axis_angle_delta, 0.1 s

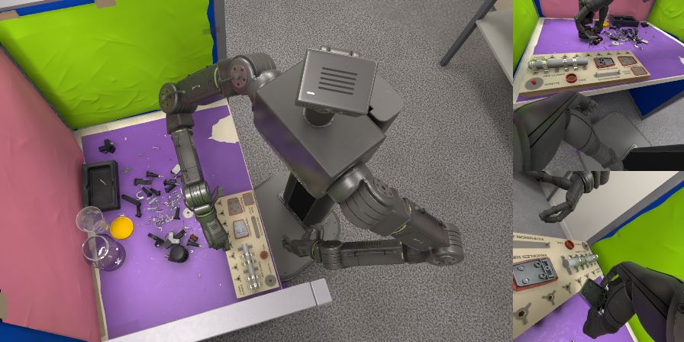R 353 1 77, 21 16 -97, 0 99 16, 23, tips 13 15 91, 14 63 91, 5 38 54, -8 35 48, -18 35 44. L 120 127 41, -48 -49 -73, -88 30 38, 81, tips 13 10 103, 18 -89 104, 3 -90 105, -11 -90 102, -24 -88 86. Base. Camera 457 249 1385, -25 -26 -93, -79 61 4

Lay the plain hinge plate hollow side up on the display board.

right position: -4.7 -1.0 -0.3; rotation: -0.18 0.03 0.98 26.5; gripper: 0.8; thumb: 0.0 0.3 -0.1; index: 0.1 -0.5 -0.1; middle: 0.0 0.0 0.0; ring: 0.0 0.0 0.0; little: 0.0 0.0 0.0
base: 0.0 0.0 0.0
